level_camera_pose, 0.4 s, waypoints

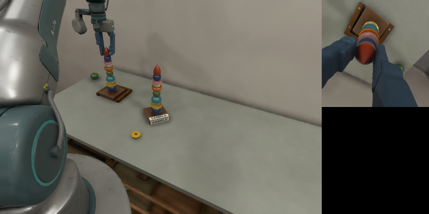R -265 330 867, -1 100 0, -98 -1 18, 30. Base. Camera 1352, 2 60 80, 100 -4 0
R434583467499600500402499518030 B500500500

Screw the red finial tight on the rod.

R436583469500600500453500588000 B500499500
